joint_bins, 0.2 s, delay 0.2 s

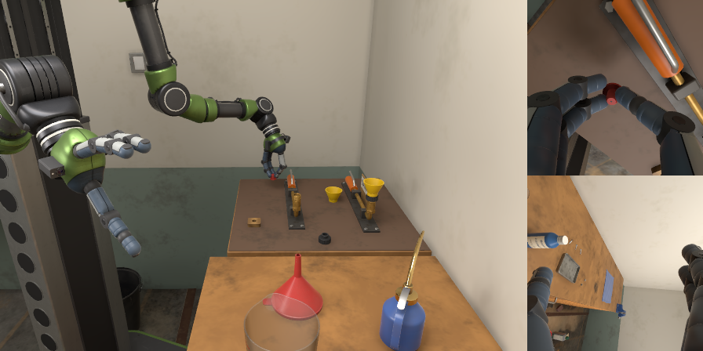R joints 19 -18 135 2 -81 -3, 486 -339 383, 93 -27 -24, 23 -7 97, 126, tips 0 -75 146, 12 74 147, -12 74 147. L joints 58 3 79 39 -78 91, 341 542 68, 0 1 -100, 92 -40 0, 7, tips 0 9 145, 12 -17 147, -12 -13 147. Torso joints 829. Base. Camera 793 -662 582, -35 86 -38, 93 38 -1

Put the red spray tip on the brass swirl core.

128 128 128 128 128 128 255 128 128 128 128 128 128 128 128 128 104 123 142 122 136 153 0 128 128 128 128 128 128 128 128 128 128 128 128 128
